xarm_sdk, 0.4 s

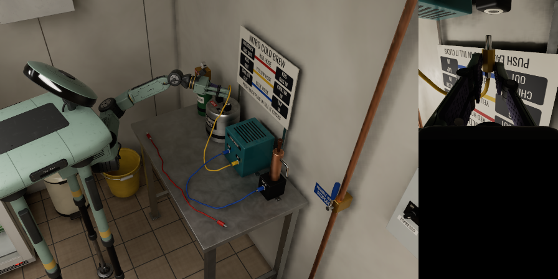R 855 -41 290, 64 -74 -20, 76 65 -1, 17. Base. Camera -150 -1153 1328, 47 58 -67, 78 -63 0
arm.set_servo_cartesian([855.4, -40.9, 289.6, -178.5, 78.5, 132.1])
arm.set_gripper_position(118)
base.move(0.0, 0.0, 0.0)

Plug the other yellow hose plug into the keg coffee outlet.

arm.set_servo_cartesian([858.7, -36.6, 272.4, -178.6, 78.5, 132.1])
arm.set_gripper_position(56)
base.move(0.1, 0.0, 0.0)
